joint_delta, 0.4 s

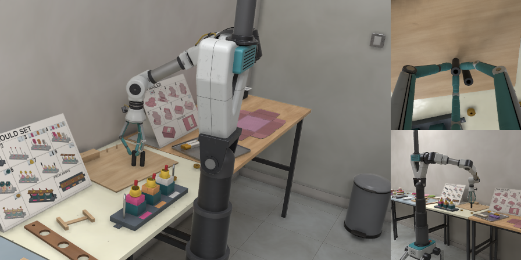R joints 71 61 -104 75 -92 58 -21, 501 -416 869, 0 -1 -100, -80 -60 1, 18, tips 0 -16 199, 14 8 199, -13 8 198. Torso joints 541. Base. Camera -386 1265 1705, 32 -88 -35, -92 -38 9

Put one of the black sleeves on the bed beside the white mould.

R514510503516498516504482t500513495i483490493m517490493 B500500500
